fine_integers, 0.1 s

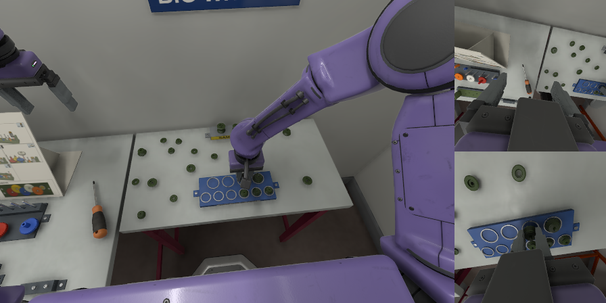R 406 -89 49, 0 0 -100, 0 -100 0, 23. L 521 386 292, 0 0 -100, 0 -100 0, 94. Base. Head -6 57. Camera 120 -7 636, 55 -6 -84, -10 -99 0
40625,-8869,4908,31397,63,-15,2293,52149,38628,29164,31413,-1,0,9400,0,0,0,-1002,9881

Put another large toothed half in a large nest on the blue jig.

40689,-8865,3559,31396,72,-14,0,52150,38609,29170,31416,-1,1,9400,2,0,-1,-1014,9879
